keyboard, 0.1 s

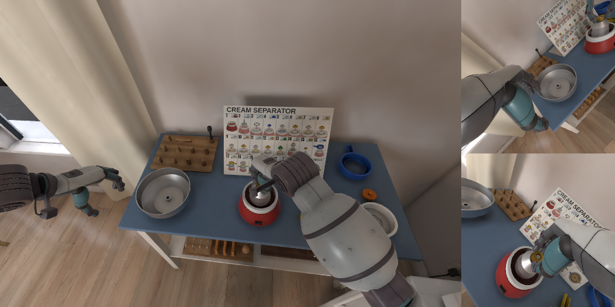R 67 646 406, -2 100 3, -27 -3 96, 22, tips 21 36 153, 34 79 154, 9 80 154. L -421 591 338, 0 100 0, -42 0 -91, 76, tips 21 -9 153, 34 -106 154, 9 -106 154. Base. Camera 810, -4 76 65, 100 6 0

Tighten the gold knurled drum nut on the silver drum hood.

R> e10 x15 thumb 0 -1 0 index -1 2 0
